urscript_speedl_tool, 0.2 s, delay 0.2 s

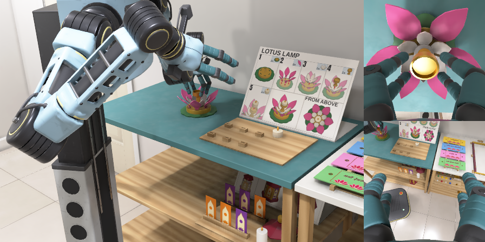R 28 280 946, 43 57 70, 87 -5 -49, 112, tips 19 -66 131, 19 66 131, -19 66 131, -19 -66 131. L 31 648 1875, 1 100 0, 77 -1 -64, 46, tips 19 31 131, 19 -31 131, -19 -31 131, -19 31 131. Base. Camera 739, -2 38 92, 100 6 0

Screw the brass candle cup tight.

speedl(in_tool([0.000, 0.001, 0.001, 0.00, 0.00, 0.00]), a=5) # right
rq_move(0) # right
set_thumb([0.000, 0.000, 0.000]) # right
set_index([0.000, 0.000, 0.000]) # right
set_middle([0.000, 0.000, 0.000]) # right
set_ring([0.000, 0.000, 0.000]) # right
speedl(in_tool([0.000, -0.004, -0.001, 0.01, -0.01, -2.01]), a=5) # left
rq_move(191) # left
set_thumb([0.000, -0.023, -0.002]) # left
set_index([0.000, 0.028, -0.002]) # left
set_middle([0.000, 0.025, -0.002]) # left
set_ring([0.000, -0.033, -0.002]) # left
set_base([0.000, 0.000, 0.00])
